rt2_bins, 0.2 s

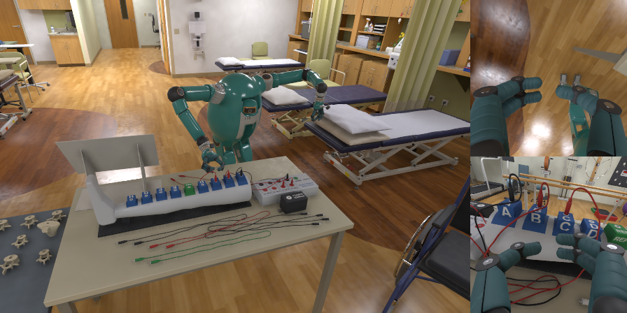R 458 -565 152, 91 -31 -27, -26 -95 19, 20, tips 0 -19 129, 12 18 131, -12 18 131. L 443 343 196, 0 0 -100, 1 -100 0, 18, tips 0 18 129, 12 -17 131, -12 -17 131. Base. Camera 1408 -1298 912, -65 59 -49, 66 75 2

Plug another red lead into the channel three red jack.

0 95 124 108 125 166 144 216 128 128 128 128 128 128 128 128 128 128 128 128 128 128 128 218 128 128 128 128 128 128 128 128 128 128 128 128
